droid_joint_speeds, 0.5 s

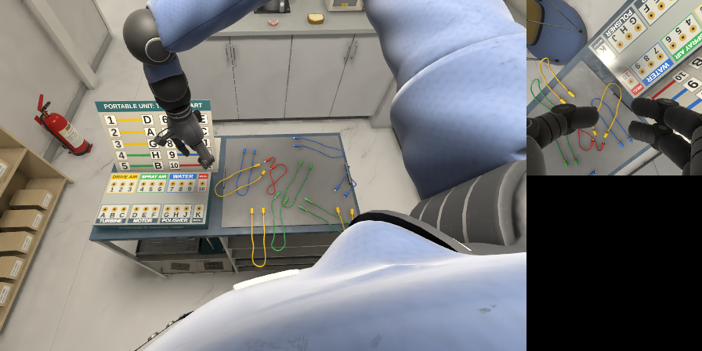R joints 100 25 -110 121 -72 0 164, 602 -40 290, 0 0 -100, 94 34 0, 34, tips 0 -29 158, 15 28 160, -15 28 160. Torso joints 920. Base. Head -25 58. Camera 120 -34 900, 47 -22 -85, -43 -90 0

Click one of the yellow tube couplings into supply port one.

[-0.05, 0.03, -0.08, 0.01, 0.06, -0.09, -0.48, 0.84, 0.000, 0.010, 0.000, 0.000, -0.010, 0.000, 0.000, -0.010, 0.000, 0.000, 0.000, 0.000, 0.000, 0.00, 0.00]
